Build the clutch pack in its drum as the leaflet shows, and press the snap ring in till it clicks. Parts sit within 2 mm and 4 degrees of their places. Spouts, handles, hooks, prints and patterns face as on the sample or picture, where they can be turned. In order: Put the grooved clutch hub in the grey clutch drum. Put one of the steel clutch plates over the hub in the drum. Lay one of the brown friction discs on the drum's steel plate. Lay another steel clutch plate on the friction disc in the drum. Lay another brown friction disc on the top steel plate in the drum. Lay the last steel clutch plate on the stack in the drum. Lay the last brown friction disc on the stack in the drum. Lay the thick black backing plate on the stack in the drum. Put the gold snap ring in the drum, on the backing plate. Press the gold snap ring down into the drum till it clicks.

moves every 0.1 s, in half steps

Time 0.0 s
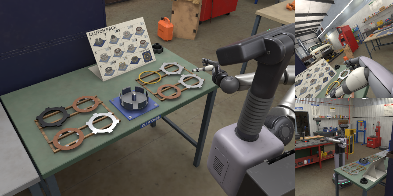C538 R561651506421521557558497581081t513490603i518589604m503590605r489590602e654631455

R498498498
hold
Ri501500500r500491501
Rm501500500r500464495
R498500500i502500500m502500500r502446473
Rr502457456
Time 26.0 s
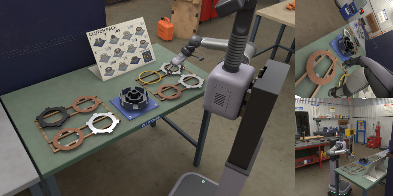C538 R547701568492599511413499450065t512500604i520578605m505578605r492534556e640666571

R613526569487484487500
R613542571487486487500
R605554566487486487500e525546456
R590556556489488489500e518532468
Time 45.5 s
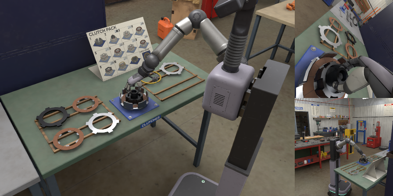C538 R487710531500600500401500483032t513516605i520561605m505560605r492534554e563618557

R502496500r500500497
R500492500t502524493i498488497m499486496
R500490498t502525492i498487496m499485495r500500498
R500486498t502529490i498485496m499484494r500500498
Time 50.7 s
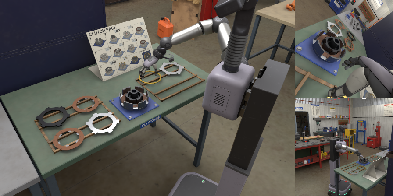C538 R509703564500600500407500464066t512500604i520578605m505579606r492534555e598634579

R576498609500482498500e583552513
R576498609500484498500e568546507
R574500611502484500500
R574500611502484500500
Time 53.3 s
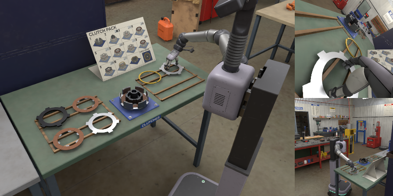C538 R546725619501600501420502440068t512499604i520579605m505579606r492534555e606654582

hold
R498500496t500492498m500509499
R496500496t501490498m500509499
R496500496t501489497i500504499m500510498
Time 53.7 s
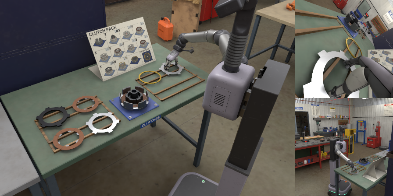C538 R546726619501600501420502440075t512497605i520587605m505583606r492534555e606654582

R496500496t501487496m500512498
R496500496t501485495i500504498m500513497
R496500496t501484494i500505498m500514497
R498498496t501482494m500515497
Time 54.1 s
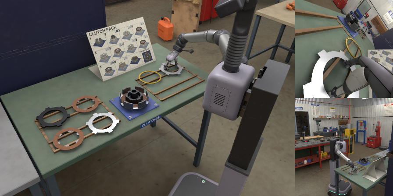C538 R545726619501600501420502440075t512497605i520587605m505583606r492534555e606654582

R498490496t501481493i500506498m500516496
R500472498t503480493m500518496
R498452498t502479491i500507497m500518495
R498428496t504478491m500518495e520478498
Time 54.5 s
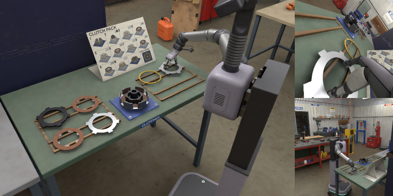C538 R545722619501600501420501440076t513497605i519587605m506585606r492534555e607653582

R495412487i501508497m499519495e529472495
R483408470502504500500t501477491e532474498
R469416452500508500500t500476490i501509496m499520494
R454438428500512500500t502475489m499521493
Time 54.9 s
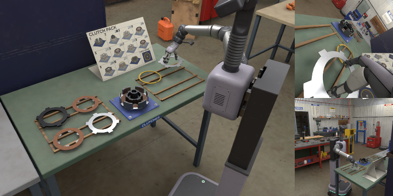C538 R543708615501600501419502441076t514497605i519587605m506586606r492534555e612648582

R440458409500514500500t503474488i501509496m499521493
R431476394500516500500t503473488i502510496m498522493
R428486387500516500500t500473487m498523493
R426492385500518502500t500472486i502511495m498524492
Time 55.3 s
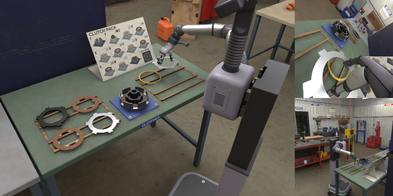C538 R532703599502600501414502449077t514497605i519587605m506585606r492534555e615645581

R426496387498518502500t499471485i502512495m498525492
R426498387498518502500t499469484m498526491e470480501
R426498387498518502500i502512495m497526491
R426498385500518502500t500468484i502512495m497526491
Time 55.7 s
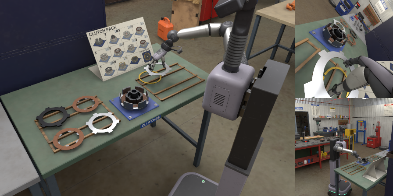C538 R519703580502600501409502458077t512498606i519588605m506587606r492534555e610641581

R426496385500518502500m497526491
R428496385500518502500i503512495m497527491
R428496385500518502500m497527490e408444476
R428496387498518502500i503512495e399436463
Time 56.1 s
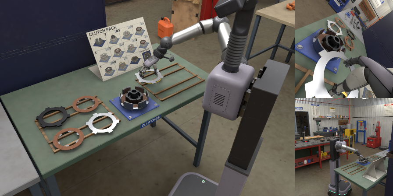C538 R507703561501600501405501468077t512499606i519589604m506588606r492534555e596632578

R428498385498518502500t502466483e391432448
R428498387498518502500t502465483m496527489
R430498390500518500500
R438500405500516500500t502464482i504511494
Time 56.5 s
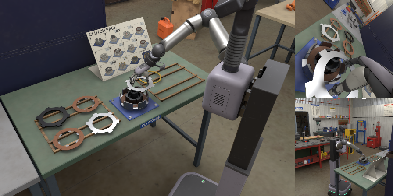C538 R494703542501600500402501478077t512499606i519589604m506588606r492534555e577620567

R450504422500512500500e422466427
R468512448500508502500t503463481m496527488e447486452
R483520470t503465483i504510495m496526489e463498470
R494520485m496526489
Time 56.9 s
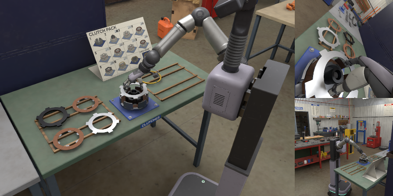C538 R487705532501600501401501483077t513499606i519589604m506588606r492534555e565616557

R499514494i504510495
R500506496i504509495
hold
Rm495527489
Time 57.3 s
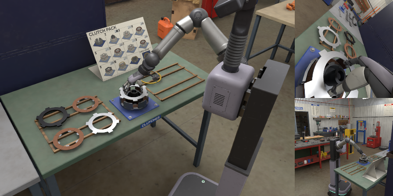C538 R487708531500600501401500484077t513498606i520588605m506587605r492534555e564616556

R500498498
Rt503467484
Ri504510496
hold
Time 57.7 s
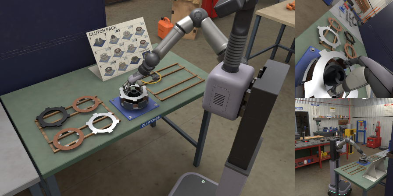C538 R487708531500600501401500484076t514499606i520588605m505587605r492534555e564616556

R500500498t502465483i504511495m495529488
R502506498m495530488
R502512498
R502516500i503511495
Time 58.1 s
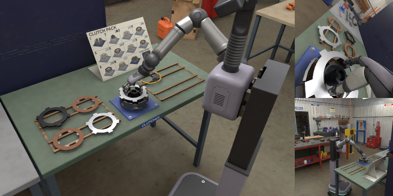C538 R487709531500600501401500484076t513500606i521589604m505589605r492534555e563617556

R500514500t500490497i500495501m499503499
R500510500t499495498i500492501m500497499
Rt500498499m500496500
R502498498i499496500m500495500
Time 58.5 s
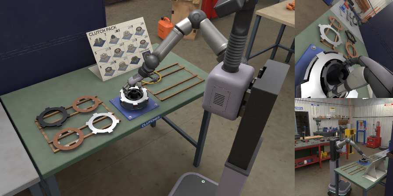C538 R487711531500600501401500484075t513497605i521583605m505585605r492534555e563619557

R502496498t500506502i499496501r500500499
R500494498t500514502i499492501m500492500r500500498
Rt500499500i500499500m500499500r500500501
Rt500501500i500497500m500497500r500501500
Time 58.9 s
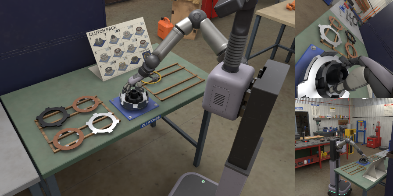C538 R487710531500600500401500484059t513506607i519576606m505578605r492534554e563618557

Rt500492498i500505500m500503500r500500501
hold
hold
hold
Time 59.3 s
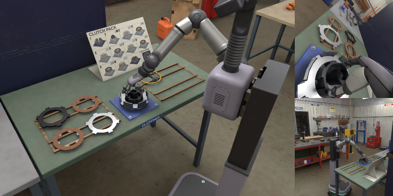C538 R487710532500600501401500484070t513498605i520581606m505581605r492534555e563618557

R500492498
R500484498
R500468498
R502456498
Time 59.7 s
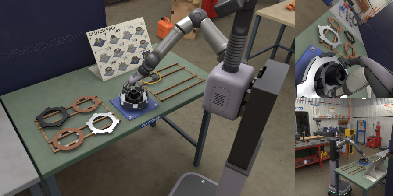C538 R487708532500600501401500484071t513498605i520581606m505581605r492534555e564616556

R502458498
R502468498
R500482496
hold
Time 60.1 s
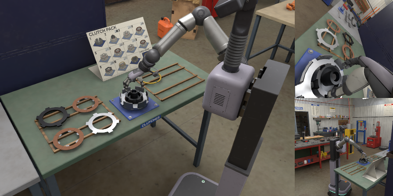C538 R487702531500600501401500484071t513498605i520581606m505581605r492534555e566614556

hold
hold
hold
B501502500
B504508500
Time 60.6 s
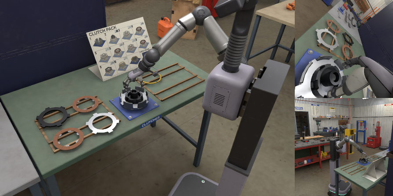C538 R487702531500600501401500484071t513498605i520581606m505581605r492534555e566614556

B509518500
B514528500
B519536500
B523543501
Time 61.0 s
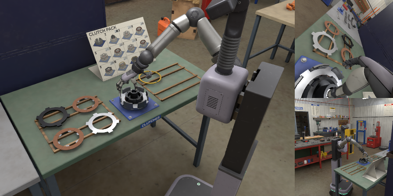C538 R477702525500600501401500484071t513498605i520581606m505581605r492534555e555614550

B525550501
B527555500
B530558500
B531560501
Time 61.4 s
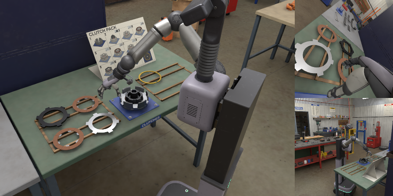C538 R454702512500600501401500483071t513498605i520581606m505581605r492534555e533614537

B531560501
B530559500
B529556500
B527552500
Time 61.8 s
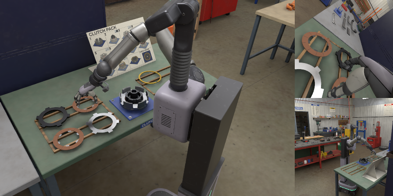C538 R428702498500600501401500483071t513498605i520581606m505581605r492534555e508614523

B524547501
B520541501
B516533500
B512523500
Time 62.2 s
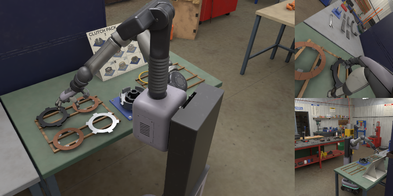C538 R410702487501600501401501483071t513498605i520581606m505581605r492534555e490614513

B507514500
hold
hold
hold
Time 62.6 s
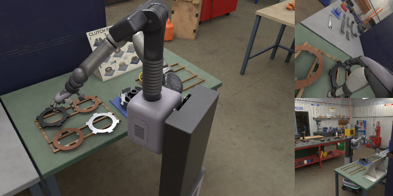C538 R407702485500600501401500483071t513498605i520581606m505581605r492534555e486614511

hold
hold
hold
hold
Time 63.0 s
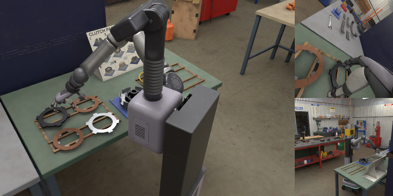C538 R407702486500600501401500483071t513498605i520581606m505581605r492534555e486614511

hold
R502498502t500504500i500497500m500495500
R503498508t500509500i500491500
R511500525t500503500m500495500
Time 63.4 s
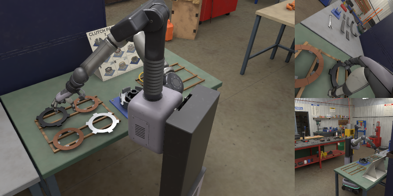C538 R408702486500600501401500483063t513502605i519577606m505578605r492534555e487614511

R519500544t500503499i500498499m500495500
R531500570m500499500
R536500591t500506500i500499500m500497500
R543504605t500502500
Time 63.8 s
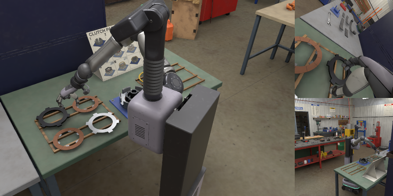C538 R412702497500600501401500483056t513505604i519575605m505574605r492534555e494617519

R544512610t500509500i500495500m500495499r500500499e582564574
R544528610500498500500t500499500i500499500m500499500r500500501e577572565
R542540607t500498500r500500501
R538546593
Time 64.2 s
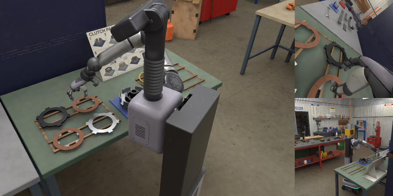C538 R419706516500600500402500483051t513508604i519572605m505571605r492534556e507628530

R530544574
R521534549
R511520527
R505508511
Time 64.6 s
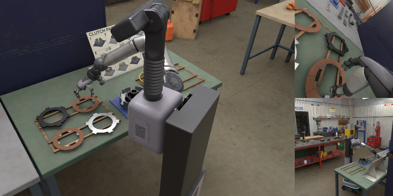C538 R423712526500600500402500482053t513506604i519572605m505572605r492534556e512635533

hold
hold
hold
R498504498
R496510496
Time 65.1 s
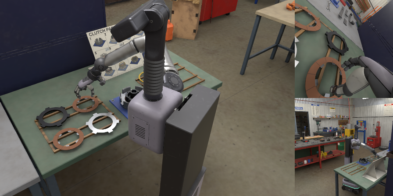C538 R423713527500600500402500482053t513506604i519572605m505572605r492534556e512636534

R494528495
R494542495
R496554498
R498556498
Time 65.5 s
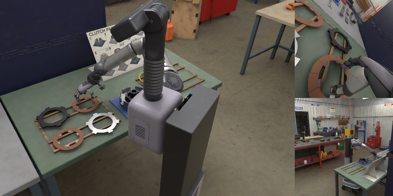C538 R422721527500600500402500482053t513506604i519572605m505572605r492534556e509638534

R500544498
R500528498t500496500i500504500m500504500
R498512498t500488500i500513500m500513500
Rt500484499i500516499m500518500
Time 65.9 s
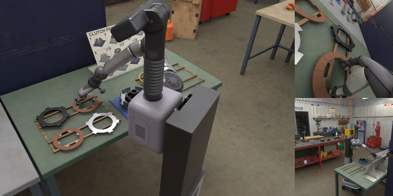C538 R422726526500600500402500482061t513502605i520577606m505574605r492534556e506640534

R496500498m500520499
R494500499t500491498i500506498m499518498
R492500499t501489497i501507498m498517497
R492500501t501487496i501507497m498518496
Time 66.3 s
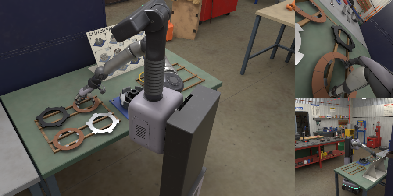C538 R422726526500600500402500482073t512498605i519584606m507582606r492534556e506640534

R492500501t501486496i501508497m497519496
R492500501t501484495i501509497m496520496
R490500501t501483494i501510496m496522495
Rt501481493i502510496m495523494
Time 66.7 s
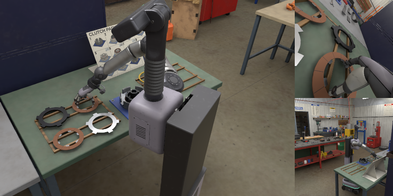C538 R422725526500600500402500482073t512499605i519585605m507584607r492534556e506641533

R490500503t501479492i502511496m495523493
R490500503t501477492i502512496m494524493
R490496503t503476490i502513495m493525492
R490490503t502475490m493526491
R490468503t502474489i503514494m492527491
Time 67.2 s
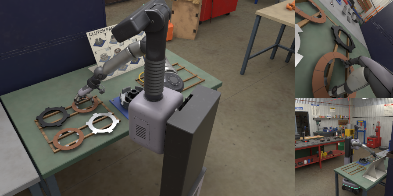C538 R422725526500600500402501481074t513499605i519585606m507584607r492534556e505641533

R492444503t501473489m491528490e522484502
R498416504t502472487i503515493m491528489r500500499e534472502
R514408502t502469486m492526489
R542408501t502466485i505513494m493526490
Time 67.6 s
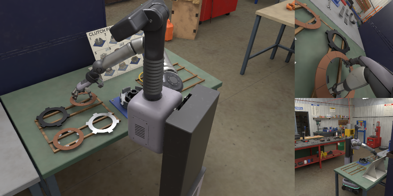C538 R421717526500600500402500482074t514501606i518588605m504588605r492534556e510637534

R570420504t501464483m494526490
R602444505t501462482i506513494
R624466508t501460480i507512494
R638484507t501459479m494526489
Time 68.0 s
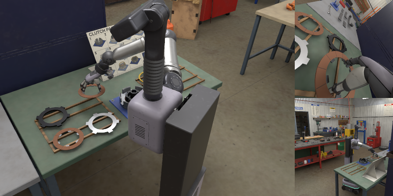C538 R436704528500600501402500483074t514502606i518589604m504589605r492534555e529634534

R640492505498498500500i508513494
R640498503t501459478m495527489
R638500503t501459479i508513494e646694438
R636502503i508512494
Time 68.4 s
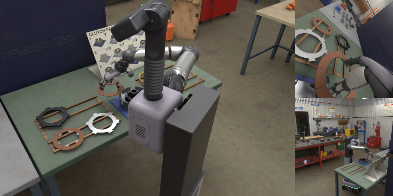C538 R460703529499600500402499482075t513501606i519588604m505588605r492534555e557656529

R636502507500498498500t502460480i508511494
R628504508i508510495
R610506508i508509496m494528488
R578516505i507508497m494529488
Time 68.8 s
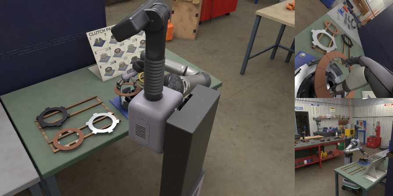C538 R482703531499600500402498481074t514501606i520587603m506588606r492534555e570681512

R546524503t501463482i506504499m494527489
R522524500i506502500
R508518501i506499501e501512488
R502510500500500498500i505498501m493529489
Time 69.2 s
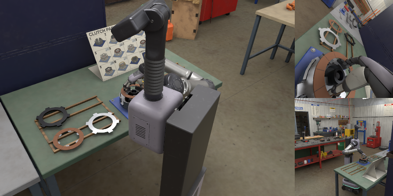C538 R488707531499600500402499481074t513498606i520585605m506585606r492534555e573684507

Ri505498501m493530488
Ri504497501m493531488
Ri504496501m493532487
R498498498i504496501m493533487
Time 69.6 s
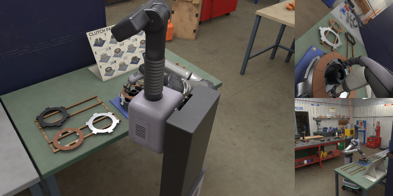C538 R488708532500600500402500481074t513496605i520582606m506583606r492534555e573685506

Rt502467483i504496501m492534486
Ri504495501m492536486
Ri503495501
R496498500
Ri503495501
